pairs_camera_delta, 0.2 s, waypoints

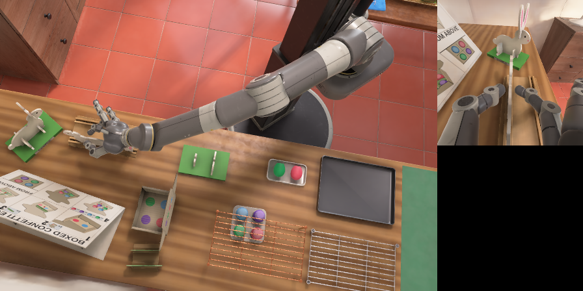R -455 -27 1257, -86 -1 51, 18 -94 29, 19, tips 0 -22 176, 30 123 158, 0 20 178, -30 125 157. Base. Camera 1315, 6 -29 -96

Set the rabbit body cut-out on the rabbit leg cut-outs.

position x=+0 y=+2 z=+9 grip=-1 thumb thumb_x=+0 thumb_y=+0 thumb_z=-1 index index_x=+0 index_y=+1 index_z=-1 middle middle_x=+0 middle_y=+0 middle_z=-1 ring ring_x=+0 ring_y=-1 ring_z=+0 | base forward=+0 left=+0 turn_left=+0.0
